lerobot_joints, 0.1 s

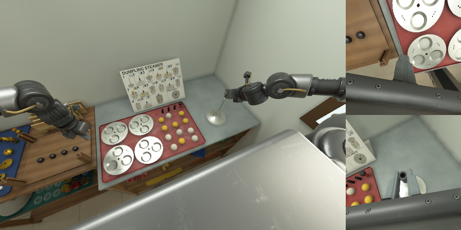R joints 92 87 -118 126 -27 -46 -61, 478 -511 247, 71 -19 -68, -26 -97 -1, 16. L joints 95 34 -115 99 -67 1 -55, 522 267 187, -1 0 -100, -50 -87 1, 0. Torso joints 860. Base. Head -22 54. Camera 118 -27 746, 54 -22 -81, -37 -93 0
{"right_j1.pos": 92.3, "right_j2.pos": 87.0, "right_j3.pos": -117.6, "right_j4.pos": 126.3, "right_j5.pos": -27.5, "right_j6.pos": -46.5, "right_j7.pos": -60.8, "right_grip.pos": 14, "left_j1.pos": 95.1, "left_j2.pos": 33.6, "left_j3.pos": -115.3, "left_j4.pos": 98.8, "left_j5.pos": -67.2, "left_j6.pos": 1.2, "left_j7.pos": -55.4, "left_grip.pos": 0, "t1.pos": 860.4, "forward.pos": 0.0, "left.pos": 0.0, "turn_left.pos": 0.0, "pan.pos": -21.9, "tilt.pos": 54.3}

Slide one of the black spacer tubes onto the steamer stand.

{"right_j1.pos": 91.5, "right_j2.pos": 86.7, "right_j3.pos": -118.1, "right_j4.pos": 125.9, "right_j5.pos": -25.6, "right_j6.pos": -46.7, "right_j7.pos": -61.8, "right_grip.pos": 8, "left_j1.pos": 95.1, "left_j2.pos": 33.6, "left_j3.pos": -115.3, "left_j4.pos": 98.8, "left_j5.pos": -67.1, "left_j6.pos": 1.2, "left_j7.pos": -55.5, "left_grip.pos": 0, "t1.pos": 860.4, "forward.pos": -0.2, "left.pos": 0.0, "turn_left.pos": 0.0, "pan.pos": -22.0, "tilt.pos": 54.3}
